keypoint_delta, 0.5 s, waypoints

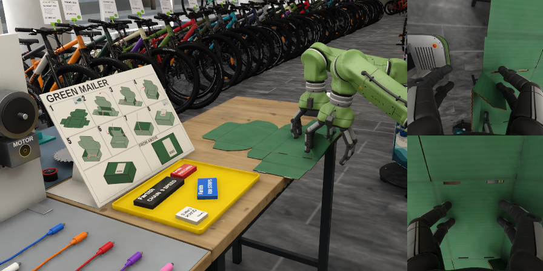R 338 483 1324, 0 100 0, 85 0 -53, 86, tips 18 -51 147, 18 51 147, -18 51 147, -18 -49 147. L 334 468 1140, -14 98 10, -83 -17 52, 84, tips 18 50 147, 18 -50 146, -18 -50 147, -18 52 147. Base. Camera 1341, -1 34 94, 100 4 0

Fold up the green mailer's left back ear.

R505512496505496498478504514t500500500i500493501m500493501r500492500 L436440480522508486489496507t500489493i500512492m500511493r500487493 B500500500
